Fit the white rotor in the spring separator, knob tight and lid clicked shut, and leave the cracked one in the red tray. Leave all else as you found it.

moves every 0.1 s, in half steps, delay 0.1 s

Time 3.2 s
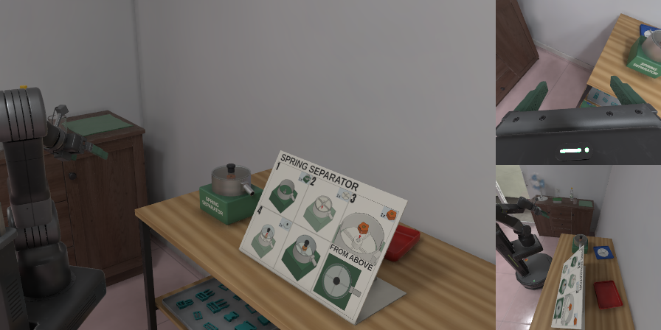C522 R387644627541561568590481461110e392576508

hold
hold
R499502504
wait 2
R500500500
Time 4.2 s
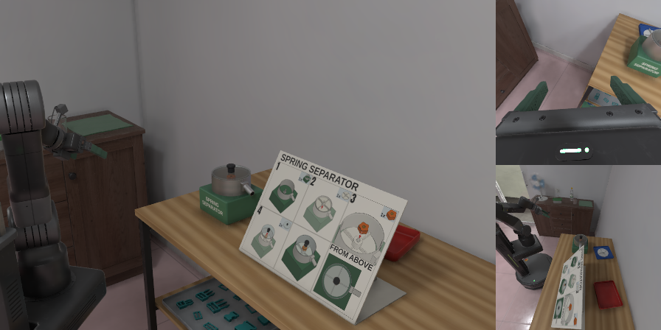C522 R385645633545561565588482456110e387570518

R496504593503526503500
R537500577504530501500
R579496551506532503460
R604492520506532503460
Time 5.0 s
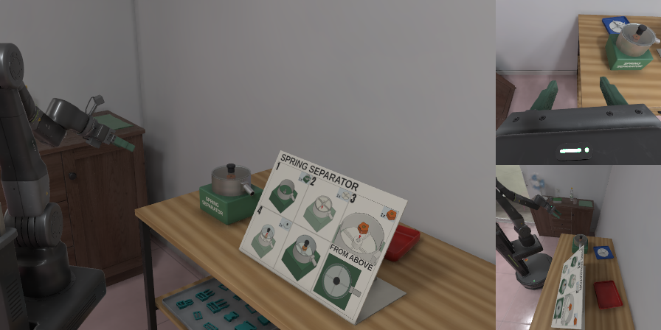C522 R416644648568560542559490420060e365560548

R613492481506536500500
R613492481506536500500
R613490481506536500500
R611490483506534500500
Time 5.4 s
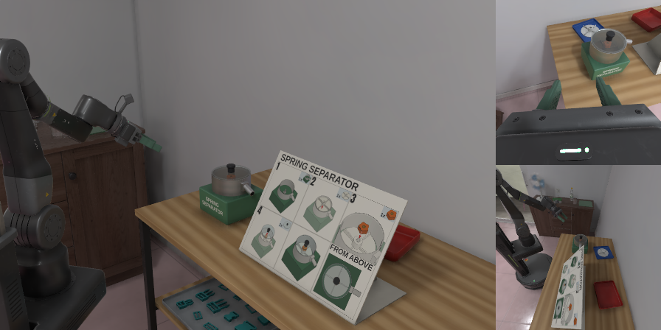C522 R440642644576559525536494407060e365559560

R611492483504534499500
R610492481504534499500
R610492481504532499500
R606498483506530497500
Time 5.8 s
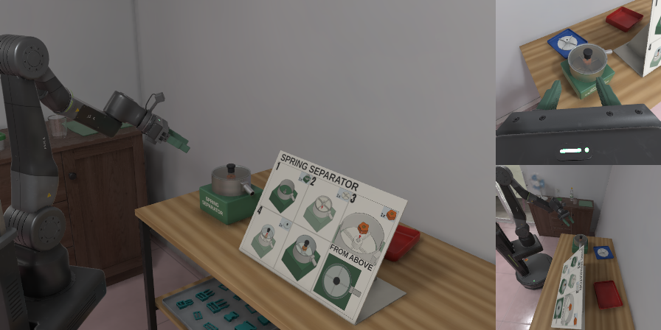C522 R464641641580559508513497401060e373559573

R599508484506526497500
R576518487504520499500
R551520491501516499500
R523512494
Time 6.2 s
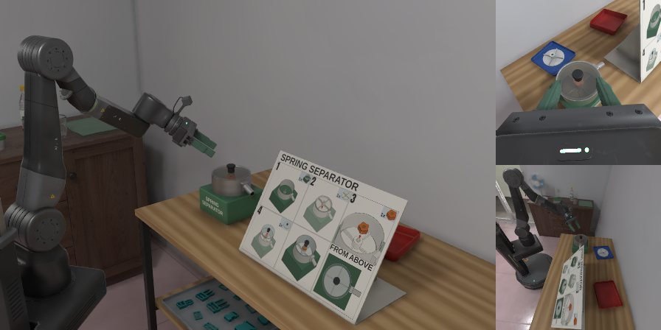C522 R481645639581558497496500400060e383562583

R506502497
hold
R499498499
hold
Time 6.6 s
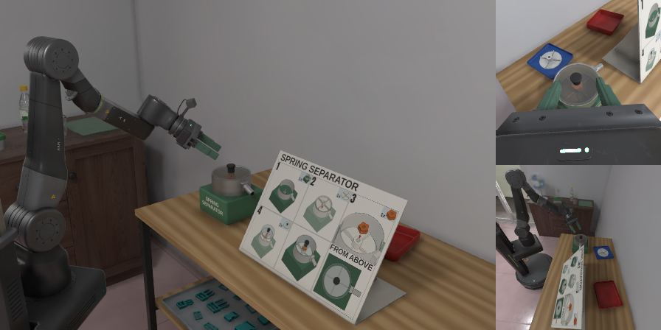C522 R482646638581558496496500400060e383562584

hold
R497498497
R497496497
hold
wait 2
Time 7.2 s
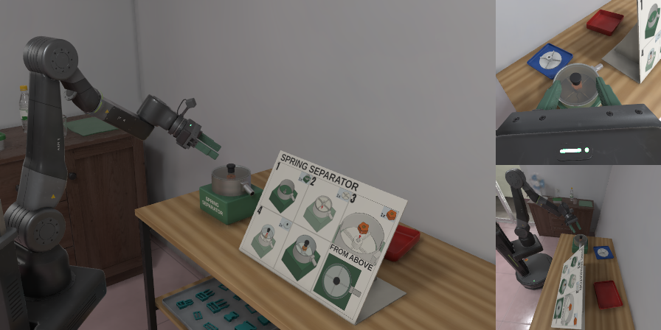C522 R482645638581558496496500400060e383562584

R511518503
R526536505
R531542505
R528536502
R525530500
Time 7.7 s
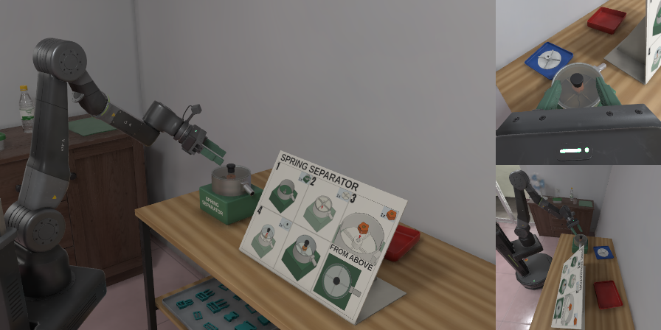C522 R487652639581558496496499400060e390565589

R523528500
R520524500
R517520497
R510510498
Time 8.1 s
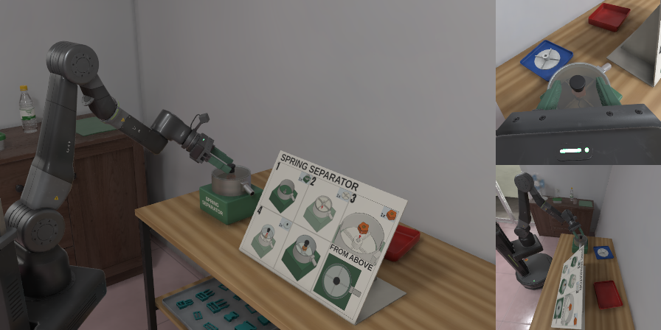C522 R492659639581558496496499400060e395567592

hold
hold
R499500499501500501460
R499500499501500501460
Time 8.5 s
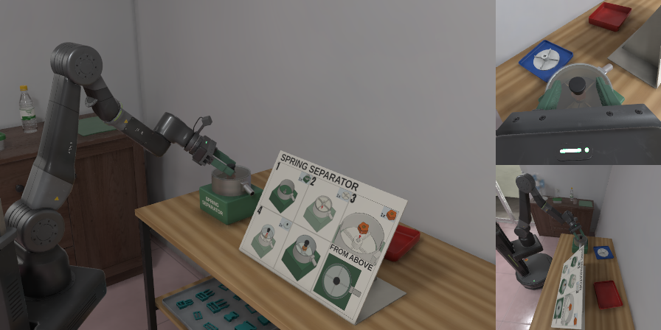C522 R493659639581558496496500400060e396568593

R499500499500500500460
hold
R499500499500500500461
hold
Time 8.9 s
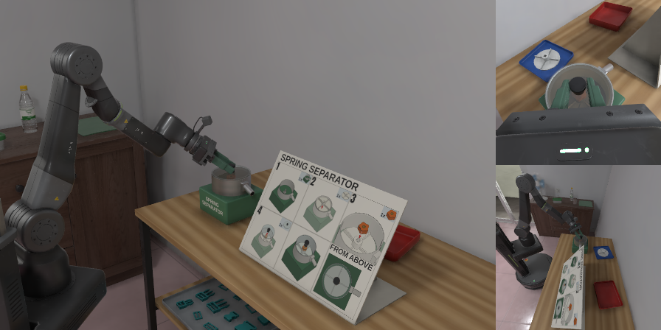C522 R493659639581558497496500400026e396568593

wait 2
R496476493
R494454486
R485446466500502500500
R479458447500504500500
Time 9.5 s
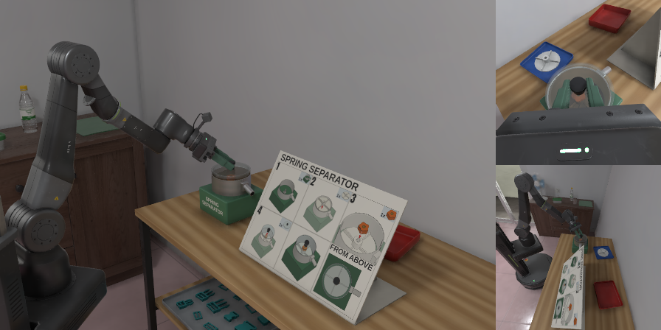C522 R493653637581558497496500400026e391565588

R473474421500508500500
R469492400500510500500
R469506392501510499500
R473516390499510499500
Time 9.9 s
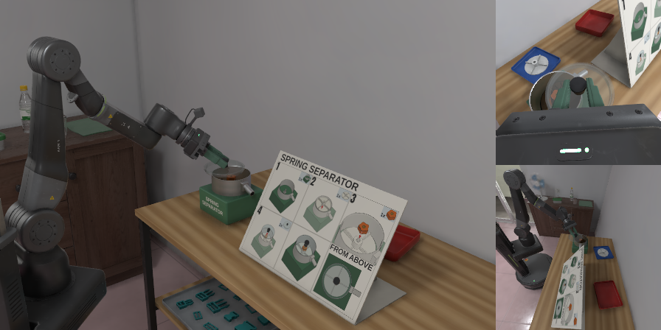C522 R487650620581558492490500400026e383561576

R476526393500510500500
R481538398500510500500
R485562415500510500500
R489582437500510500500
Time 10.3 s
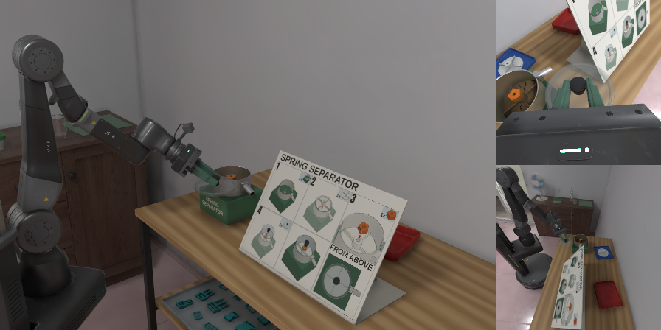C522 R483657597580558487483501401026e382560571

R495594462500510500500
R500594480499508501500
R500578494499506501500
R499560499
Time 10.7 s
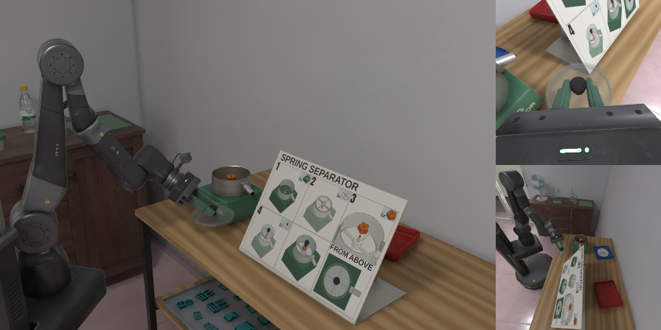C522 R482676590579558481477500403026e399565576

R499550499500502500500
R499548499
R497544500
R497536500
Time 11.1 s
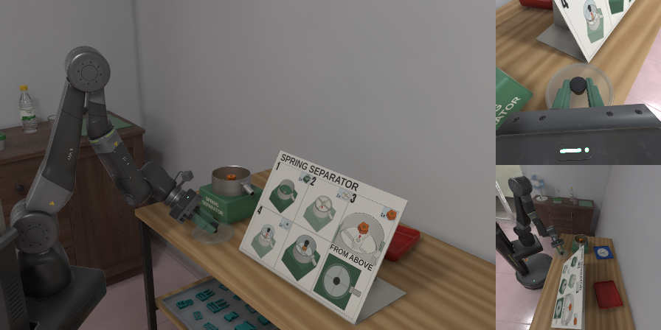C522 R482688590579558480475500403026e411570580

R499520499
R499506499
hold
hold
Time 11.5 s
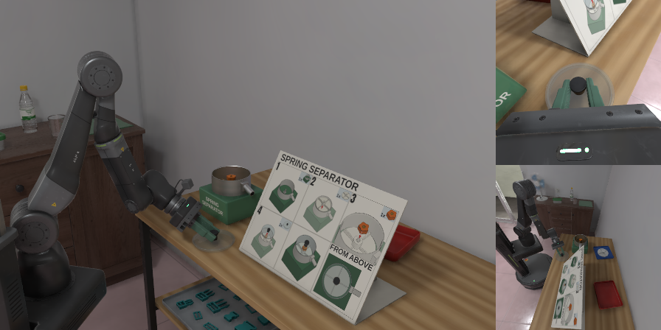C522 R482691589579558480475500403026e413571580

R497504500501500501526
hold
hold
hold
hold
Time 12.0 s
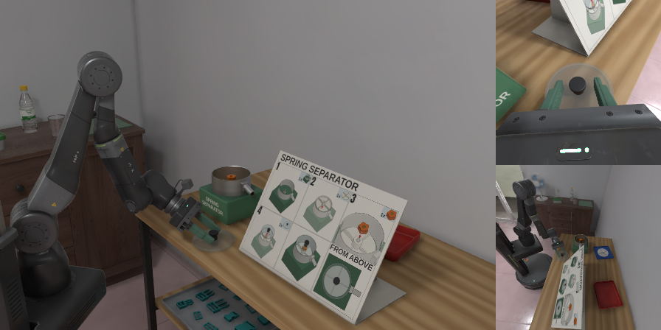C522 R482691589579558480475500403052e413571580

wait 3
R493476502
R490448504504502501500
R490428507520512505500
R493426513536522512500
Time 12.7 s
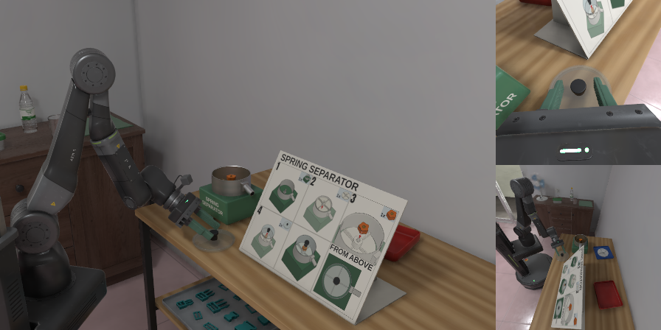C522 R481684590578559480474502404052e402566577

R497432520543528513500
R503442525540528514491
R506448528537530514500
R508452530536532515500
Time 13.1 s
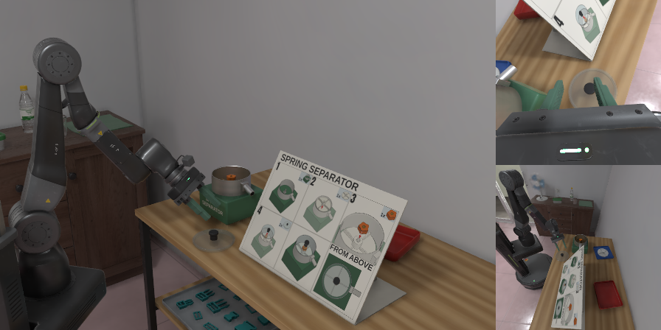C522 R482670594568572485454526415052e387561574

R506456531536534518500
R509458537536538521500
R511458544536540521500
R511462549534544522500
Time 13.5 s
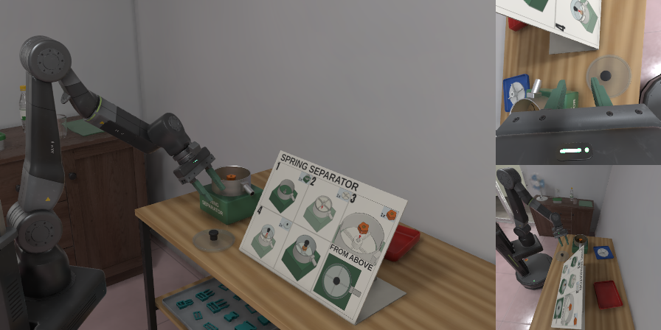C522 R484661602555583490431538439043e384561575

R509468554533546524500
R512478559529546525500
R512484562526548525500
R514490563523548525500
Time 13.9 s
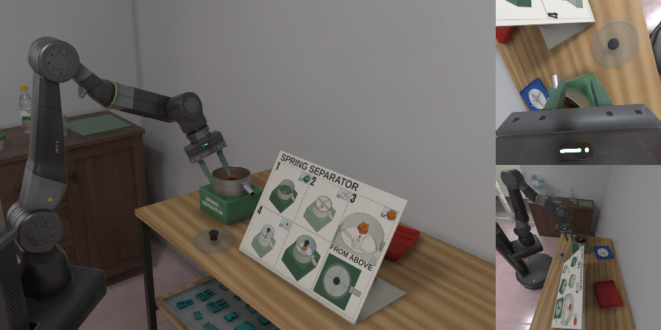C522 R486655614536593495409534475043e391563581

R512494565520550525500
R512500568516550527500
R514502569513550527500
R514508566510548524500
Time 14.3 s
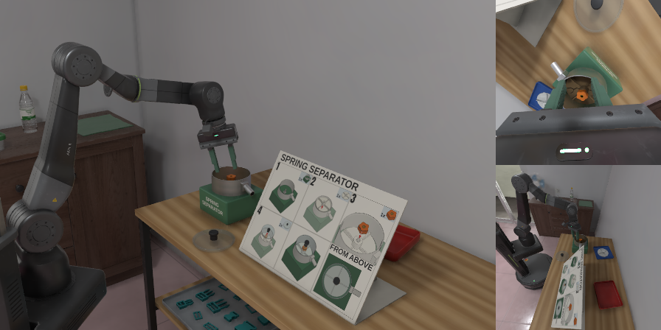C522 R489654628516599498403517515043e403569591

R509514556507542521500
R505524535505532518500
R500526514502524513500
R497516503
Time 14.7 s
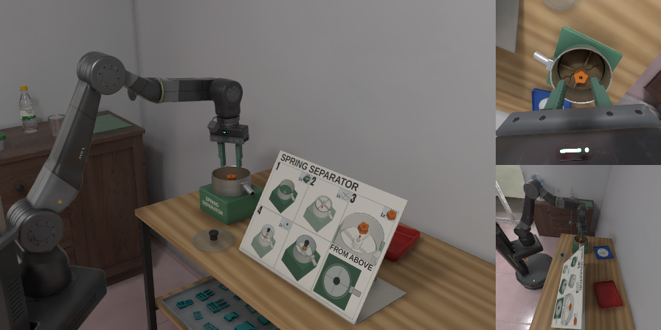C522 R492658639501600500410501543043e412576598

R497504500501504501500
hold
hold
R497518500
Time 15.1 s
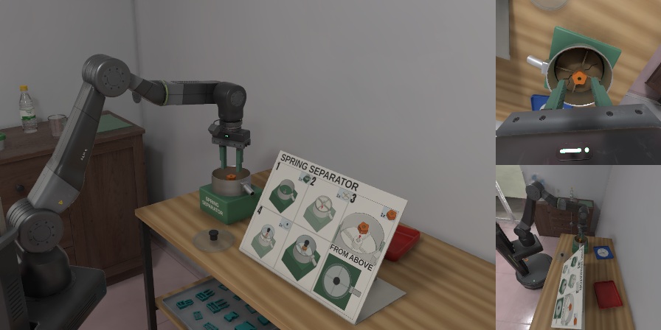C522 R492660639499600500411499546043e412576598

R496536501
R496542501
R497534500
R499518499
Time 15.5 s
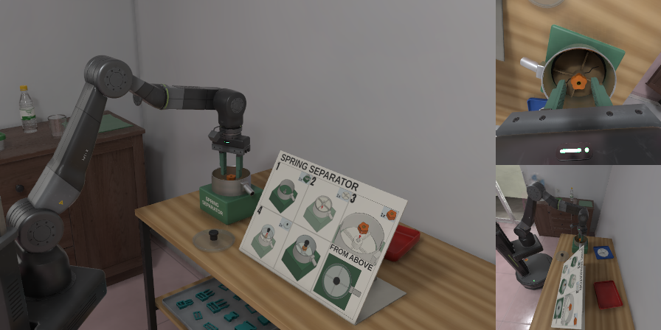C522 R491667640499600500411499546043e414578599

R499504499
hold
R497498500500500500460
R497498500500500500460
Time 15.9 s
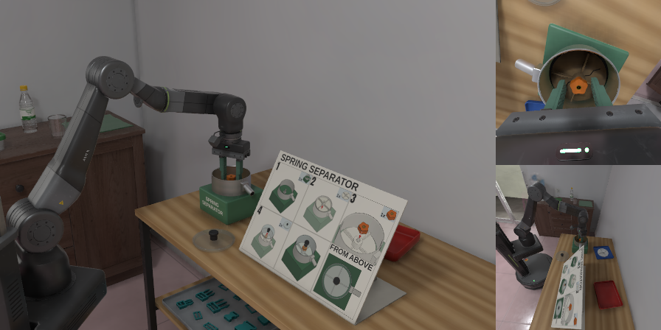C522 R491668640499600500411499546043e414578600

R499498499500500500460
hold
hold
R499498499501500499472
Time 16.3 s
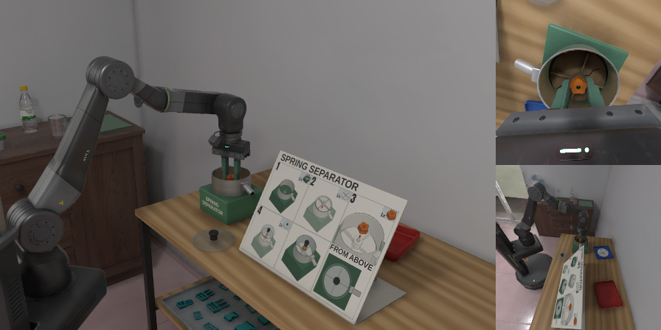C522 R491669640499600500411499546027e414578600

hold
hold
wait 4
R499498499499454499500
R499498499499408499500
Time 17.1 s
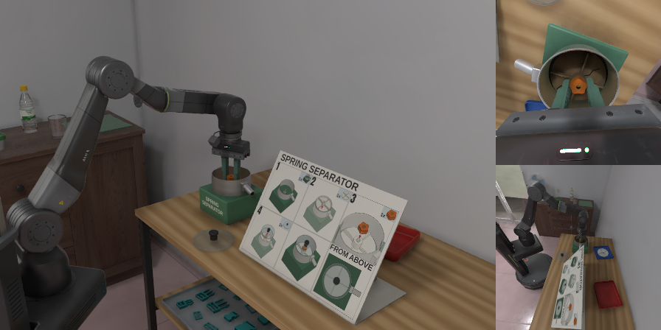C522 R491669640499600500410499543027e414578600

R499498499499390499500
R499498499500390497500
R499496499501390499500
R500496497501390499500
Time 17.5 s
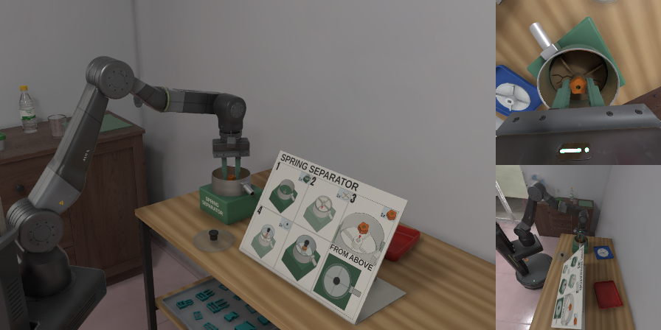C522 R491668640499600500406499465027e414578600

R500496497501390499500
R500494497500390497500
R499494499500390497500
R499494499500390497500
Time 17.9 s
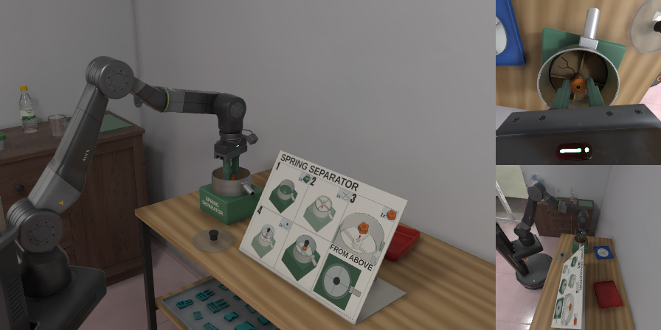C522 R491668640500600500462500408027e414578600

R499494499501392499500
R499492499500398500500
R499492499500436500500
R499492499501476499500
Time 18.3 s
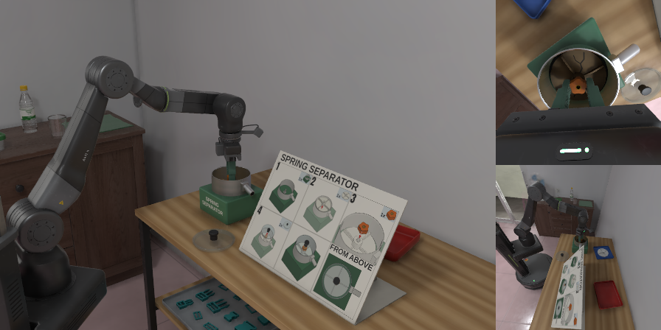C522 R491668640500600500535500406027e414578599

hold
hold
R499492499500500500512
hold
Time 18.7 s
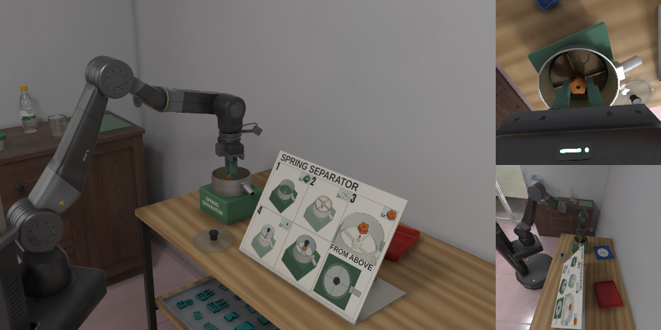C522 R491668640500600500539500408027e414578599

hold
hold
R499500499500508500500
R499502499500546500500
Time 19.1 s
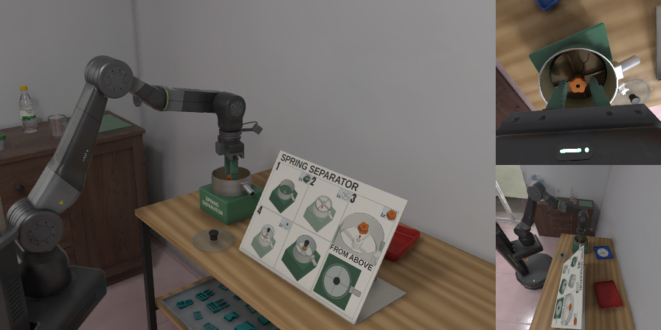C522 R491667640500600500537500407039e414577599

R497500497500588500500
R497500497500608500500
R496500499500610500500
R497500500500610500500
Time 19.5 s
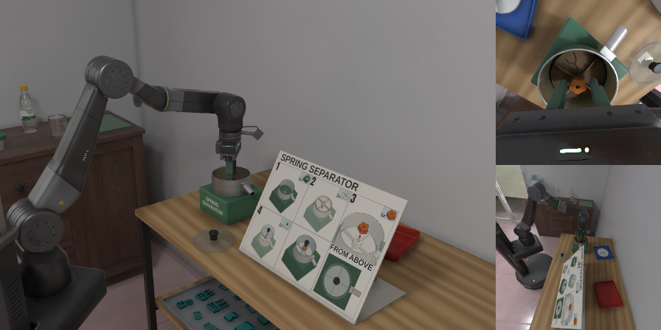C522 R491668640500600500467500406039e414577599

R499498499500612500500
R499498499500612500500
R497500497501610501500
R496500499501610501500
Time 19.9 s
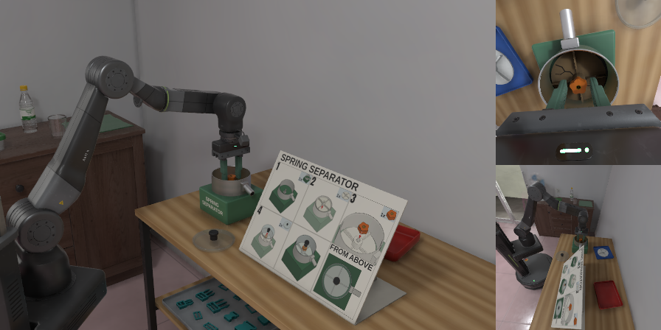C522 R491668640500600500408500461039e414578599

R499498499500612500500
R499496499500612500500
R499498499500610500500
R499498499500610500500
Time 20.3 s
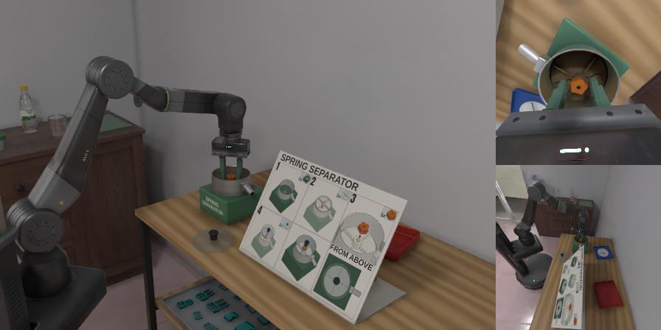C522 R491668639500600500409500541039e414578599

R497498500500612500500
R496498499500612500500
R496498499500610500500
R499498499503610500500
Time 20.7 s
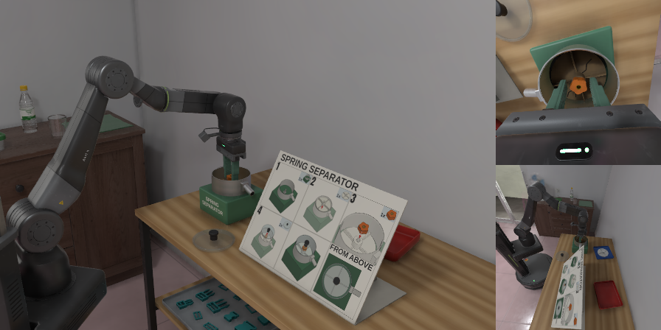C522 R491668640500600500469500595039e414578599

R499498499503612500500
R497498497500612500500
R499498499500610500500
R499498499500610500500
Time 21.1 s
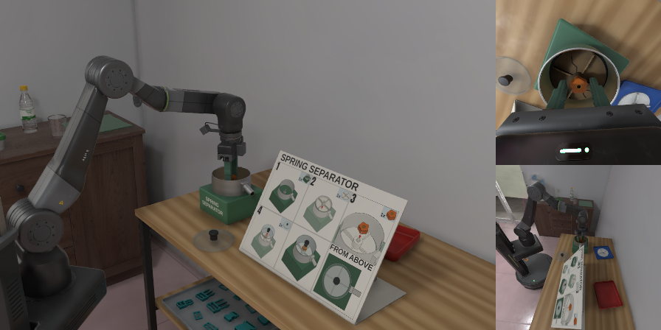C522 R491668640500600500548500587039e414577599

R499498499501612501500
R497498500501612501500
R499498499500610500500
R497498497500610500500
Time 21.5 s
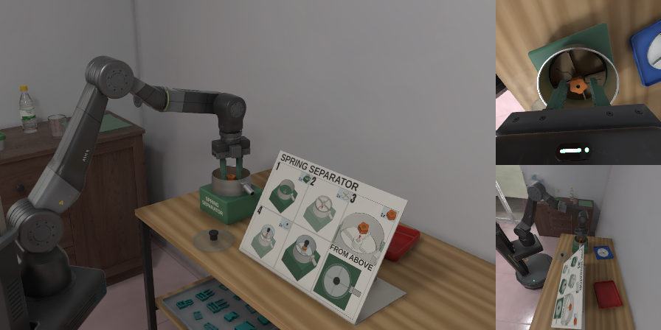C522 R491668640500600500597500523039e414578599

R496498499500612500500
R497498500500612500500
R499498499500604500500
R499498499501564499500
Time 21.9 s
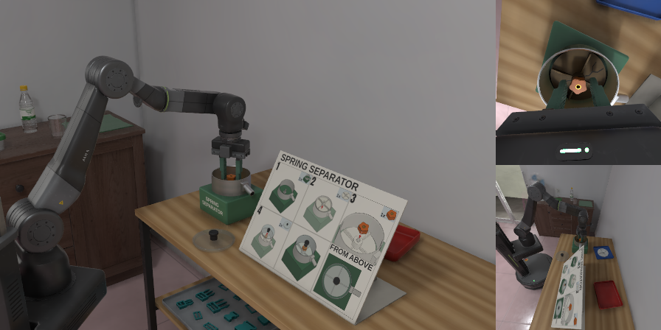C522 R491668640500600500584500446039e414578599

R499498499501524499500
hold
R499498499500500500461
hold
hold
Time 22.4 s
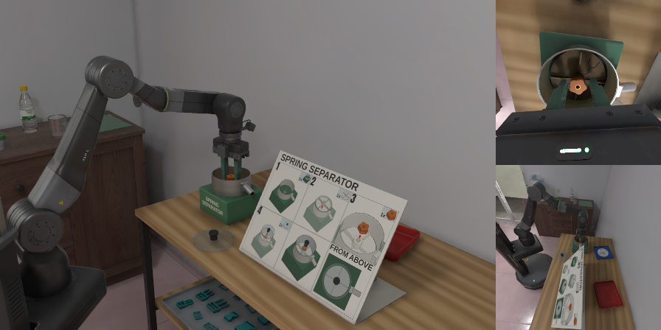C522 R491668640500600501578500437039e414577599

hold
hold
hold
R497498497499492499500
